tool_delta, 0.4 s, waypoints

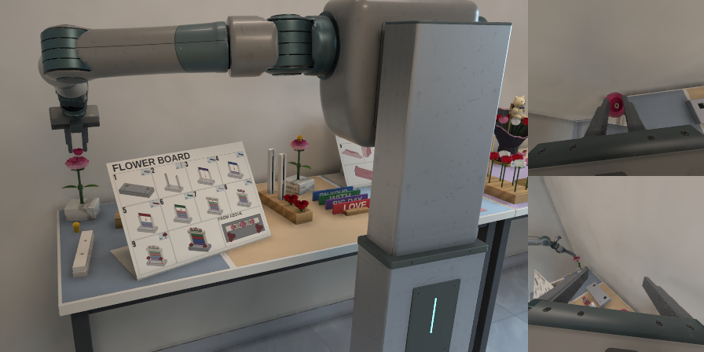R 200 101 1624, -91 35 22, 31 25 92, 128. L -579 349 1355, -26 78 57, 91 0 42, 30. Base. Camera 585, 0 31 95, 100 -1 0

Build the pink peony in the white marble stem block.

R500499500500500500500 L505495513500500500498 B500500500
